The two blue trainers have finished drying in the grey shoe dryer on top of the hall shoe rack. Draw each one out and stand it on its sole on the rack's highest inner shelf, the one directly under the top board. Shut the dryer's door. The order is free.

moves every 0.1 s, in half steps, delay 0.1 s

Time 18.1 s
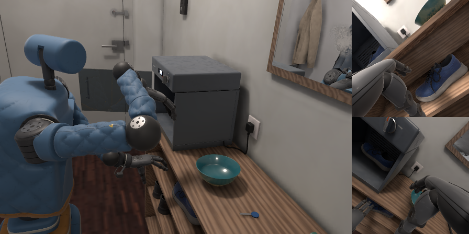C523 R488602490510599503595490528096t517487622i529606623m506607625r482607621e482579409 L487685514552584516419555478096t517513622i529395624m506393625r482393621e399671567

Le463518465
hold
hold
hold
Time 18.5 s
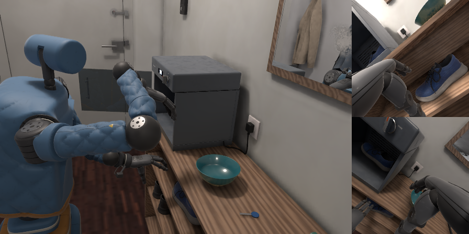C523 R488602490510599503595490528096t517487622i529606623m506607625r482607621e482579409 L487685514552584516419555478096t517513622i529395624m506393625r482393621e391675560

L485490510
L471478521501500497500
L454462532
L441446538501500497500
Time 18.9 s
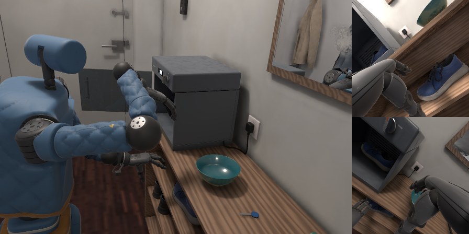C523 R489602490510599503595490528096t517487622i529606623m506607625r482607621e482579409 L483682518553583516420556478096t517513622i529395624m506393625r482393621e387676564

L448428541502500496500
L465416545502500496500e499492534
L494412549e525486531
L522414552502498496500e545482525
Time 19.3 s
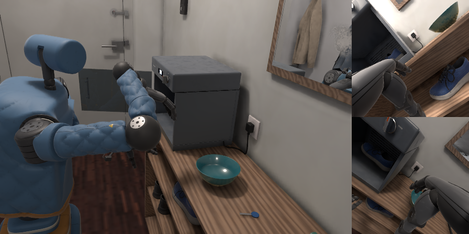C523 R488602490510599503595490528096t517487622i529606623m506607625r482607621e482579409 L474668526555582517421558479096t517513622i529395624m506393625r482393621e384675570

L543420551e559476524
L557430551503500501500
L567438551501502502500
L573442550
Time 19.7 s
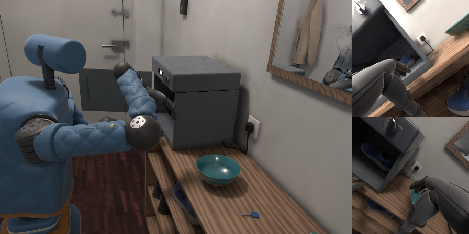C523 R489602490510599503595490528096t517487622i529606623m506607625r482607621e482579409 L483651538556581518422559479096t517513622i529395624m506393625r482393621e396670576

L577444548498502501500e564460520
L577446545e562456521
L578448547500502500500
L580450545499504498500
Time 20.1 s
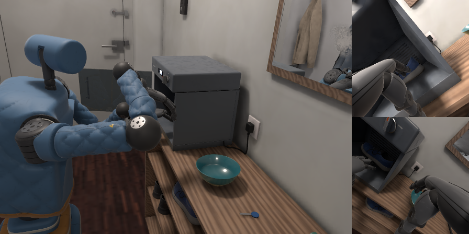C523 R489602490510599503595490528096t517487622i529606623m506607625r482607621e482579409 L500639548555582517421557480096t517513622i529395624m506393625r482393621e409661580

L583454546499504498500
L585458545499504498500
L583466546499504498500
L576476543500504500500e535454510
